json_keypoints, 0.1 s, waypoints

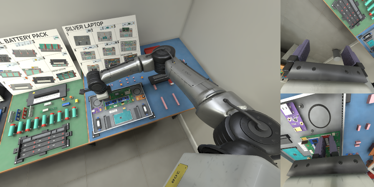R 544 -121 31, -1 0 -100, 87 -49 0, 15. L 511 403 334, 0 0 -100, 0 -100 0, 94. Base. Head -48 62. Camera 203 -48 612, 31 -35 -88, -74 -67 0
{"right": {"points": [544.6, -120.6, 150.8, 529.0, -112.2, 30.9, 559.0, -129.3, 30.7]}, "left": {"points": [511.1, 403.1, 453.9, 511.1, 346.0, 334.0, 511.1, 460.0, 333.9]}, "base": [0.0, 0.0, 0.000], "head": [-0.838, 1.081]}

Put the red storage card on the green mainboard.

{"right": {"points": [544.8, -120.7, 149.9, 529.8, -112.8, 30.0, 558.4, -129.1, 29.9]}, "left": {"points": [511.2, 403.3, 453.8, 511.3, 346.2, 333.9, 511.2, 460.2, 333.7]}, "base": [0.2, 0.4, 0.000], "head": [-0.826, 1.080]}
